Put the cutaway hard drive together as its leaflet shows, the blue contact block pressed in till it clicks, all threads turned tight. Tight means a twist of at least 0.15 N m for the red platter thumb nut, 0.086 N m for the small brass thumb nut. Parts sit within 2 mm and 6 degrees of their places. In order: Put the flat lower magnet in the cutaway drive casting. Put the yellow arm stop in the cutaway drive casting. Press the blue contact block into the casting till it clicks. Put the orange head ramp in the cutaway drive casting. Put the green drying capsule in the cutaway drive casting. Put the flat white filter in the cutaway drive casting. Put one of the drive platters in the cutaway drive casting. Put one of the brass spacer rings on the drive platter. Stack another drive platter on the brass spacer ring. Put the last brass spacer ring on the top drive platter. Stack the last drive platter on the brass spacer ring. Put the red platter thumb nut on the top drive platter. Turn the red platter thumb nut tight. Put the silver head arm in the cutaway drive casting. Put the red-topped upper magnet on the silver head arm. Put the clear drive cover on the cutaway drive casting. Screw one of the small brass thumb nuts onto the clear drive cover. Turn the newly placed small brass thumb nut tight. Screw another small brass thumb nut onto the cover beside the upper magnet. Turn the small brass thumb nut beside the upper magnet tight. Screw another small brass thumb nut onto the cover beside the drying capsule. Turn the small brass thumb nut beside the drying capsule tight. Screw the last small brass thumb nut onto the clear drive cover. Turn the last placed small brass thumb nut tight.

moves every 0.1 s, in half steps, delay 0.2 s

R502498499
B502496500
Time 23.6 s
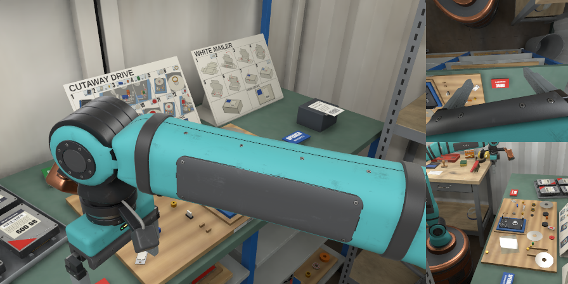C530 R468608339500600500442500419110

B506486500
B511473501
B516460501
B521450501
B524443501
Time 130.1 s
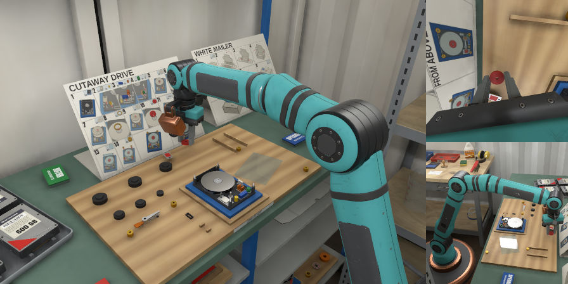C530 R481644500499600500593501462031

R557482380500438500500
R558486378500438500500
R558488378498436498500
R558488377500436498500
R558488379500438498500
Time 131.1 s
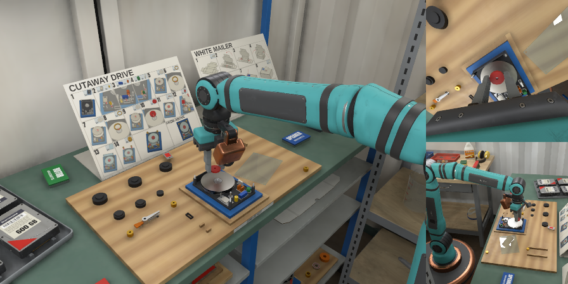C530 R504641453500600500588500547031

R502512496
R501502498
hold
hold
hold
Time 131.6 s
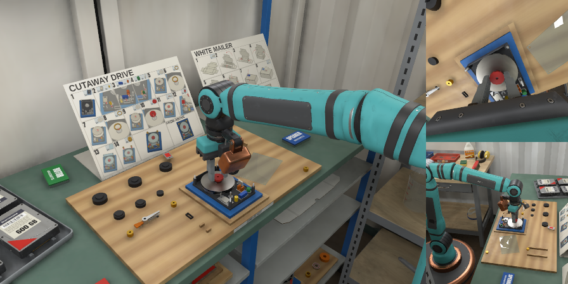C530 R505644452500600500587500548031

hold
R501500498
R501502498
R501504498
R501504498
hold
R501502498
R501502498
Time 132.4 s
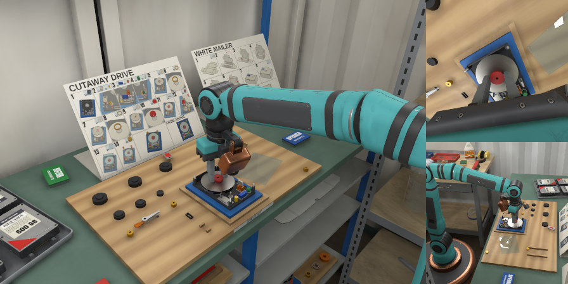C530 R505645452500600500588500548031

R501504498
hold
hold
R501500498500514500500
R501500498500536500500
R501500498500574500500
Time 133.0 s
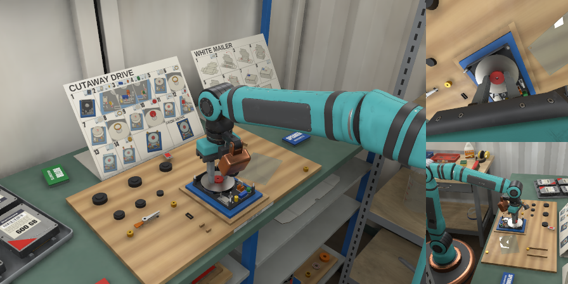C530 R505646452500600500588500548031

R501500498500606500500
R501500498500626500500
R500500498500632500500
R502500498500634500500
R501500498500636500500
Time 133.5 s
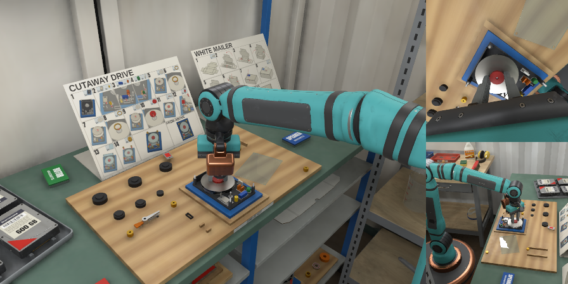C530 R505646452500600500598500482031

R501500497500636500500
R500500497500634500500
R501500498500634500500
R501500498500634500500
R500500498500636500500
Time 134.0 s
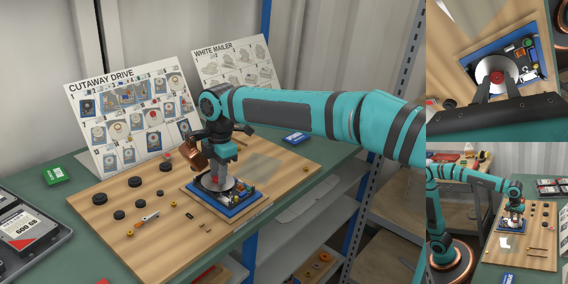C530 R505646452500600500534500406031

R500500498500634500500
R500500498500634500500
R499500498500634500500
R502500499500636500500
R501500499500636500500
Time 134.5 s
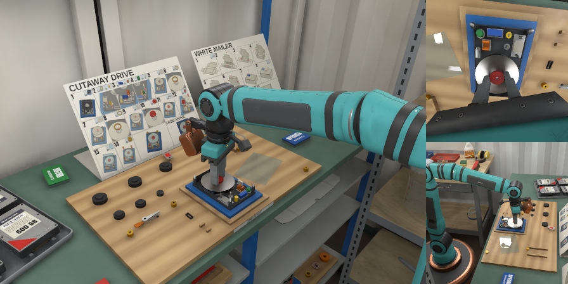C530 R505646452500600500436500423031

R501500498500634500500
R501500498500634500500
R500500498500634500500
R502500498500636500500
R502500499500636500500
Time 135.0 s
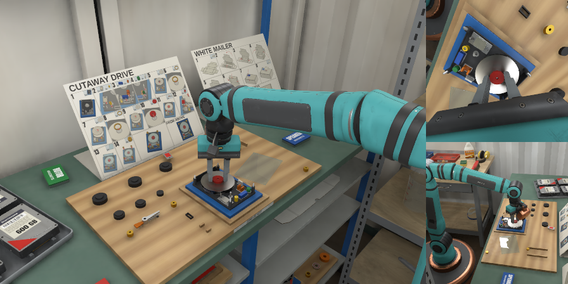C530 R505646452500600500401500516031

R502498499500636500500
R502498499499634498500
R501498498498634499500
R501498498498632499500
R502498499500630500500
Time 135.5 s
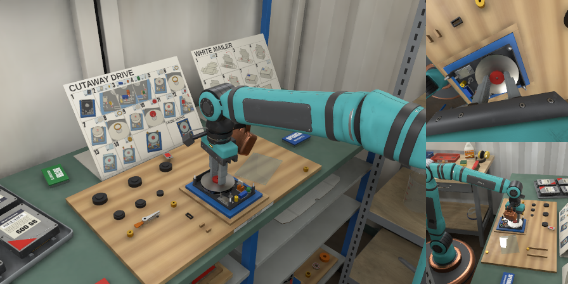C530 R505646452499600500465500594031

R502498498498614500500
R502498498498594498500
R501498497497556499500
R501498497500526500500
hold
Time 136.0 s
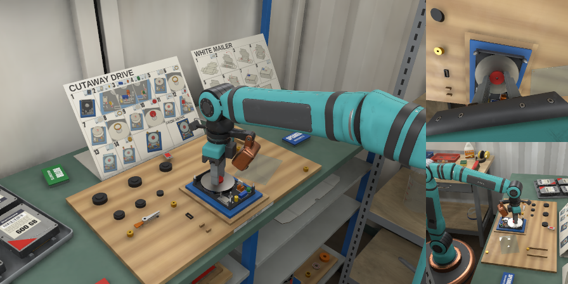C530 R505646452500600500551500586031

hold
hold
R502498499500500500510
R502498499500500500506
hold
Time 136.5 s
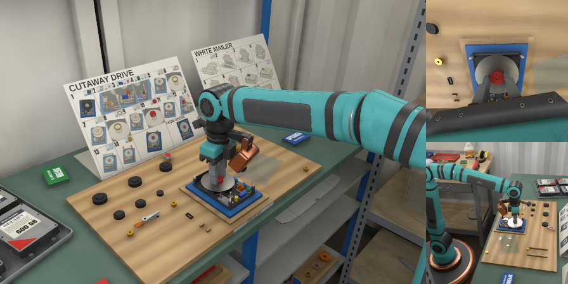C530 R505646452500600500556500583037

hold
R501498497500492500500
R501498497500476500500
R501496497500446500500
R502496499500410500500
R502496499500384500500
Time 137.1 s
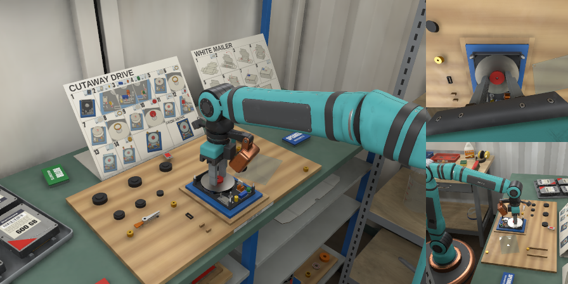C530 R505646452500600500544500590037

R502498499500370500500
R502498498500368500500
R500498498500366500500
R501498498502366501500
R501498498502366501500
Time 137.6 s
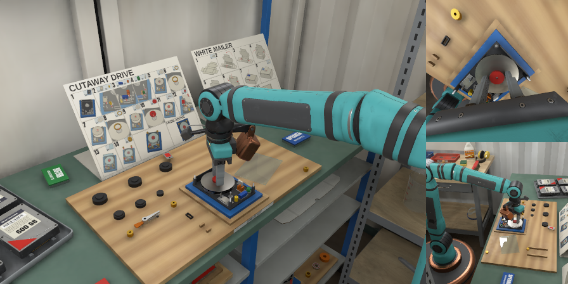C530 R505646452500600500460500592037

R501498498502368501500
R502496499500368500500
R502498499500366500500
R501498498500366500500
R502498498500366502500
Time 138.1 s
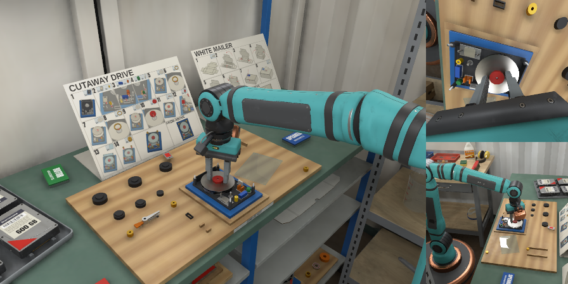C530 R505646452500600500400500501037

R500496498500368502500
R501496498499368502500
R501498498500368500500
R501498499500366500500
R502498499500366500500
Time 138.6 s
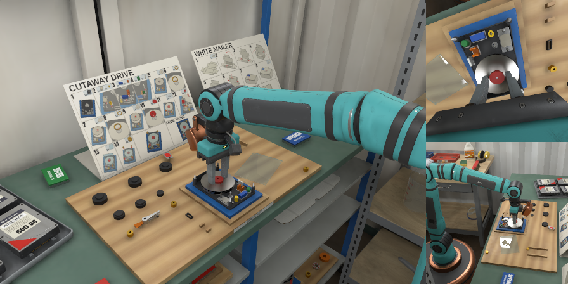C530 R505646452500600500440500420037

R501498497500366500500
R502498498500366502500
R500498498500366502500
R500498500500368500500
R500498500500370500500
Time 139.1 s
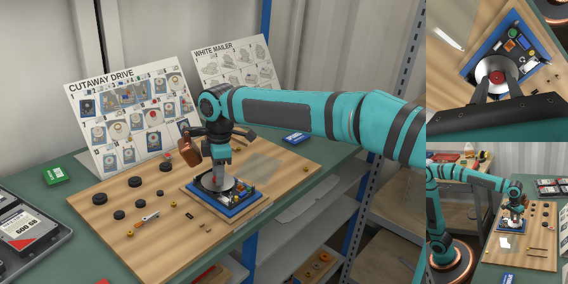C530 R505646451500600500539500408037

R501498498500374500500
R502496499500400500500
R502498499500442500500
hold
R502498498
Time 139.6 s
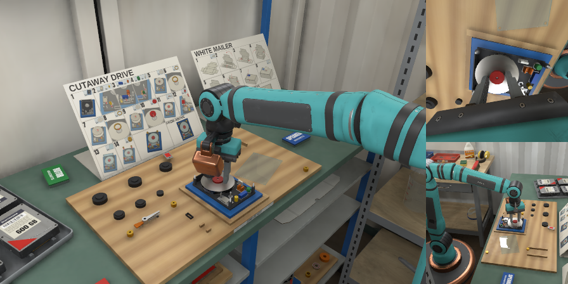C530 R505646452500600500597500476037

R502496498500500500494
hold
R502498498500500500494
hold
hold
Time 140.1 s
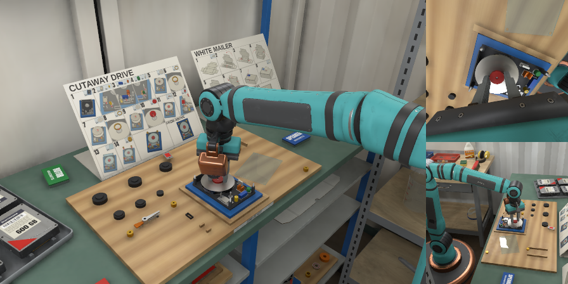C530 R505646452500600500598500480029

hold
R502498498500526500494
R502498498500568500500
R501498498500608500500
R501498497500628500500
R502498499500632500500
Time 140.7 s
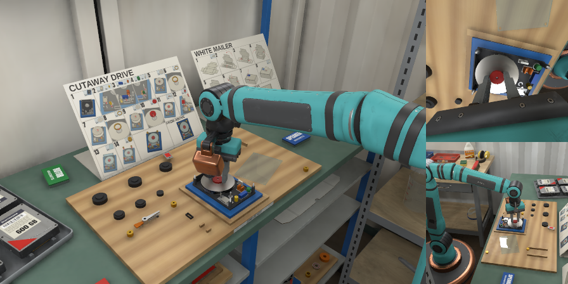C530 R505646452500600500586500449029

R501498499500632500500
R501498498500632500500
R501498498500632500500
R500498498500632500500
R500498498500632500500
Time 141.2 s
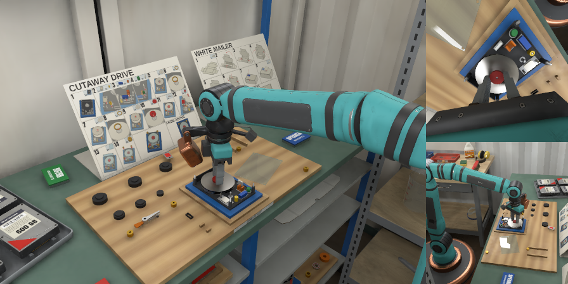C530 R505646452500600500489500401029

R502498498500632500500
R501498497500632500500
R502498499500632500500
R501498499500632500500
R501498498500634500500
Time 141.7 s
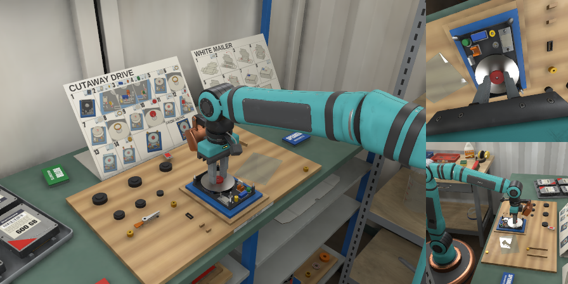C530 R505646452500600500409500458029

R501498498500634500500
R500498498500632500500
R502498498500632500500
R501498497500632500500
R501498497500632500500
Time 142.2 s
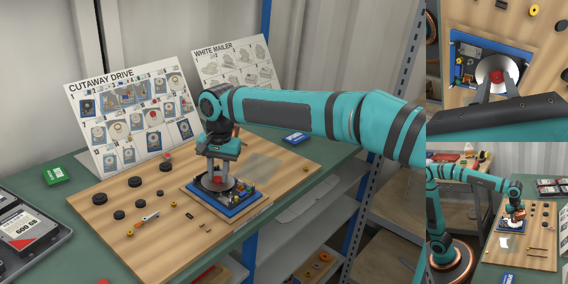C530 R505646452500600500412500548029

R502498499500632500500
R501498498500632500500
R501498498500632500500
R500498498500632500500
R500498498500616500500
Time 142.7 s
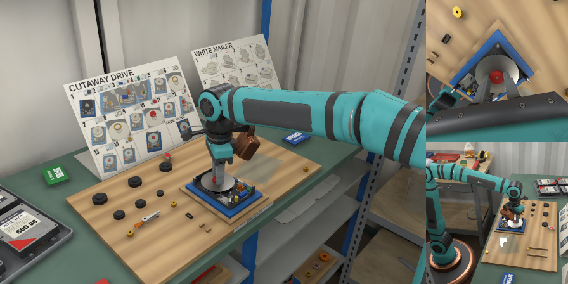C530 R505646452500600500497500600029

R502498498498588500500
R501498497498552501500
R501498497498524501500
hold
hold
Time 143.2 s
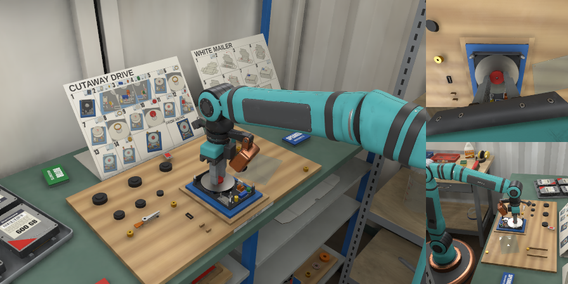C530 R505646452500600500556500583029

hold
R502498499500500500510
R502498499500500500508
hold
hold
R501498497500492500500
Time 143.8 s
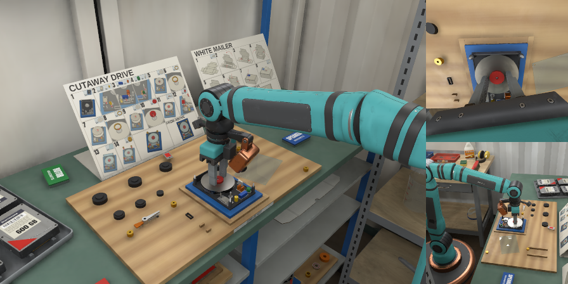C530 R505646452500600500556500583037

R501498497500476500500
R501498497500446500500
R502498499500410500500
R502498499500384500500
R500498500501370502500
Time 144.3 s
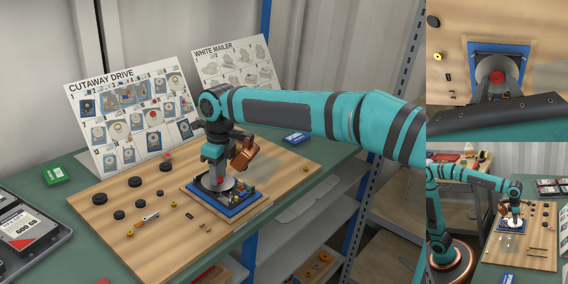C530 R505646452500600500538500593037

R500498498500366502500
R500498498500366500500
R503496499502366501500
R501496498502368501500
R501496498502368501500
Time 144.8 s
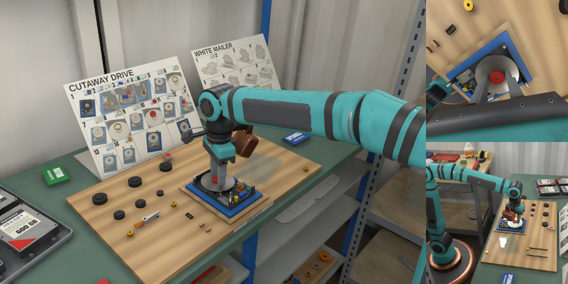C530 R505646452500600500442500581037

R500498497500368500500
R502498499500366500500
R501498498500366500500
R502498498500366502500
R500498498500366502500
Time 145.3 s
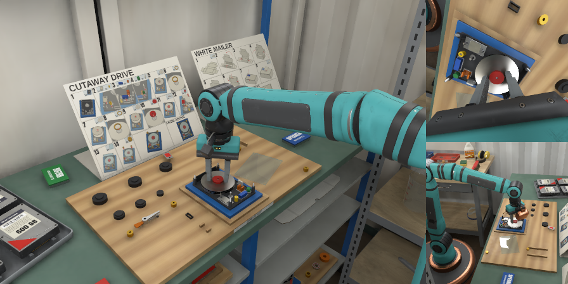C530 R505646452500600500400500491037

R501498498500366500500
R501498498502368501500
R501498499501368501500
R502498499500368500500
R502498499500366500500
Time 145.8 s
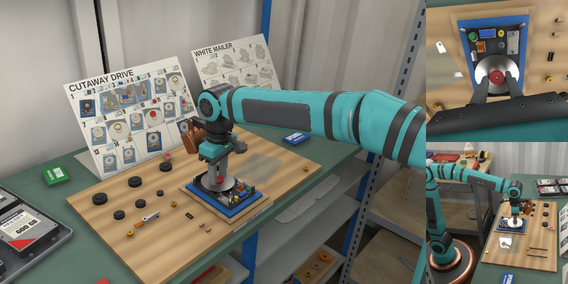C530 R505646452500600500458500409037

R500498498500366500500
R502496498500366500500
R501496498500368500500
R501498498500368500500
R501498498500366500500
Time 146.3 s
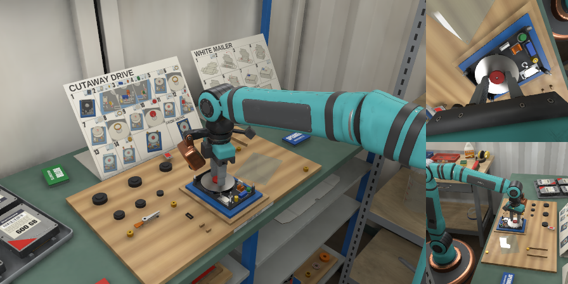C530 R505646452500600501557500418037

R502498499500370500500
R502498499500378500500
R500498500500406500500
R500498498500446498500
R500498498500480498500
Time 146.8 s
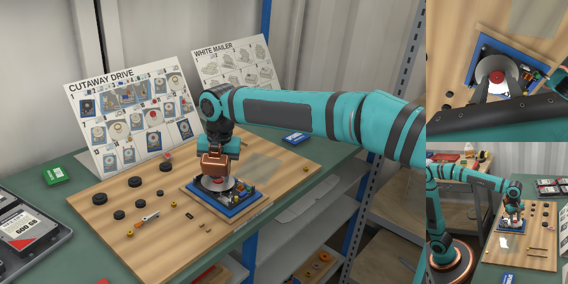C530 R505646452499600500600501504037

hold
R502498498500500500494
hold
hold
R500496498500500500494
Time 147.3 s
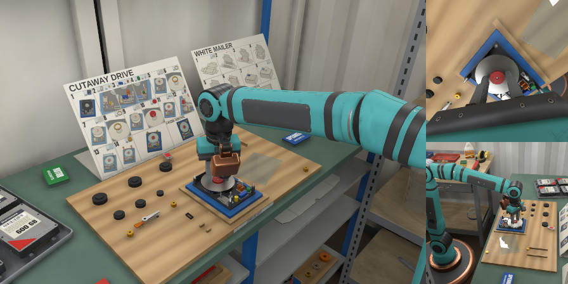C530 R505646452500600500598500519031

hold
hold
R500496498500524500500
R500496498500568500494
R500496498500608500500
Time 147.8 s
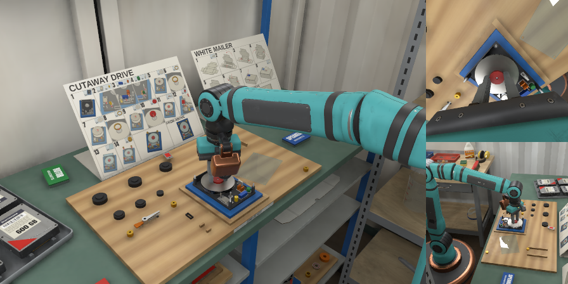C530 R505646452500600500598500519029

R500496498500628500500
R502496498500632500500
R502496499500632500500
R502496499500632500500
R501496499500632500500
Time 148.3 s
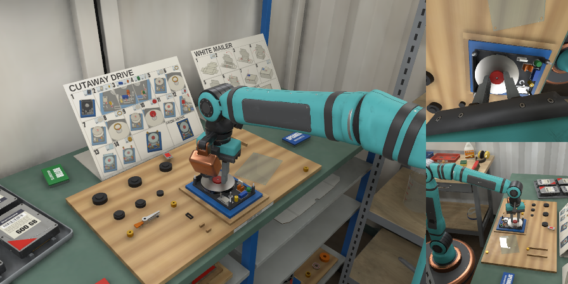C530 R505646452500600500579500438029

R501496498500632500500
R501496498500632500500
R500496498500632500500
R502496498500632500500
R501496498500632500500
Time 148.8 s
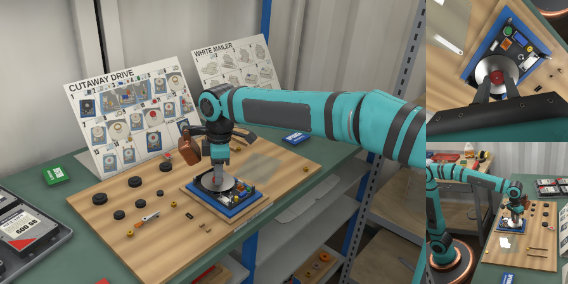C530 R505646452500600500478500403029

R501496497500632500500
R502496499500632500500
R501496498501630498500
R501496498499630497500
R501496498499632497500
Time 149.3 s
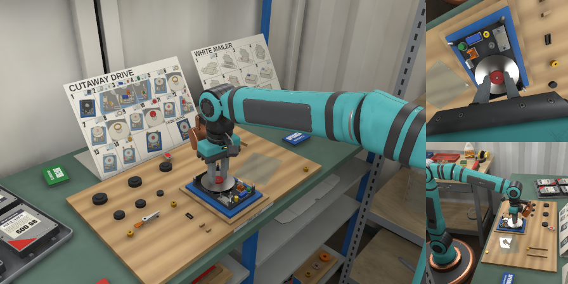C530 R505647452499600500408499460029

R500496498500632500500
R502496498500632500500
R501496497500632500500
R501496497500632500500
R500496497499632498500
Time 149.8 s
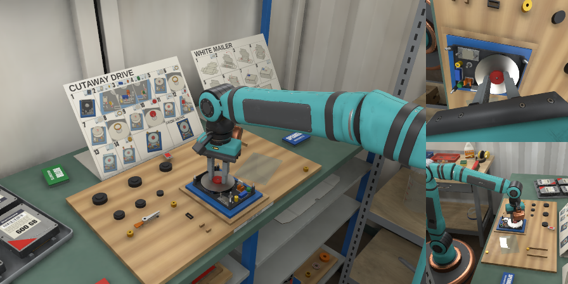C530 R505647452500600500418500557029

R501496498498632499500
R501496498498632499500
R500496498500632500500
R500496498500614500500
R500496498500586500500
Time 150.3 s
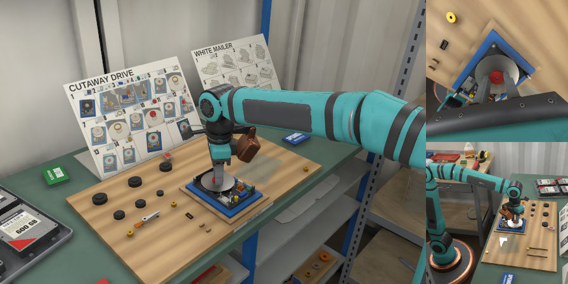C530 R505647452500600500507500600029

R501496497500552500500
hold
hold
hold
hold
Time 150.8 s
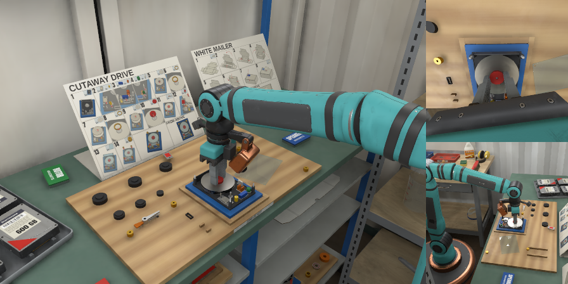C530 R505647452500600500556500583029

hold
hold
R501494497
hold
hold
R501494497500500500510
R501494497500500500508
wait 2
R502500499500492500500
R502498499500478500500
